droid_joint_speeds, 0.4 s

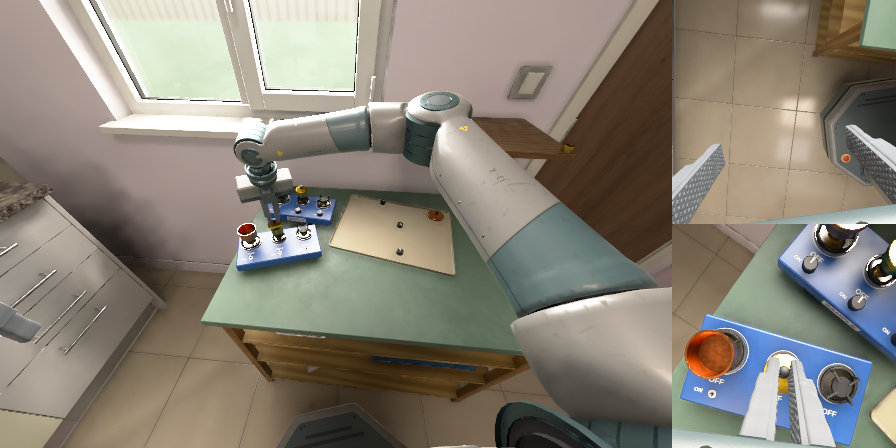R joints 100 5 -101 86 -93 76 70, 656 89 903, 23 5 -97, 20 -98 0, 11. L joints -1 89 32 133 111 -113 47, 331 467 1025, 0 0 -100, 0 -100 0, 128. Torso joints 620. Base. Head -10 43. Camera 136 -11 1350, 71 -12 -69, -17 -99 0

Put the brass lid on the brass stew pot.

[0.04, 0.08, -0.12, 0.43, -0.51, -0.15, 0.50, 1.00, 0.00, 0.00, 0.00, 0.00, 0.00, 0.00, 0.00, 0.00, 0.000, 0.000, 0.000, 0.000, 0.00, 0.00]
